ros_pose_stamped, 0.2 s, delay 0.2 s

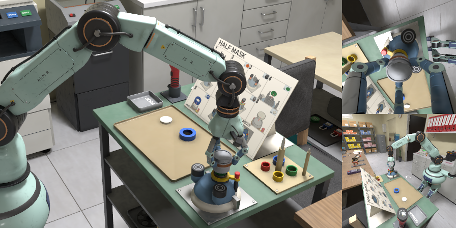R 487 -308 143, 0 0 -100, -67 75 0, 51, tips 0 -33 146, 28 17 146, -30 17 146. Base. Camera -190 -1086 896, 46 72 -52, 85 -52 3
pose: {position: {x: 0.4865, y: -0.3080, z: 0.1428}, orientation: {x: 0.357, y: -0.934, z: 0.000, w: 0.001}}
gripper: {position: 0.0512}
thumb: {thumb_x: 0.0000, thumb_y: -0.0328, thumb_z: 0.1457}
index: {index_x: 0.0285, index_y: 0.0175, index_z: 0.1457}
middle: {middle_x: -0.0299, middle_y: 0.0174, middle_z: 0.1459}
base: {forward: 0.0000, left: 0.0000, turn_left: 0.000}

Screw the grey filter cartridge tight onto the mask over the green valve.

pose: {position: {x: 0.4865, y: -0.3083, z: 0.1294}, orientation: {x: 0.357, y: -0.934, z: 0.000, w: 0.002}}
gripper: {position: 0.0366}
thumb: {thumb_x: 0.0000, thumb_y: -0.0026, thumb_z: 0.1317}
index: {index_x: -0.0080, index_y: -0.0046, index_z: 0.1237}
middle: {middle_x: 0.0074, middle_y: -0.0062, middle_z: 0.1229}
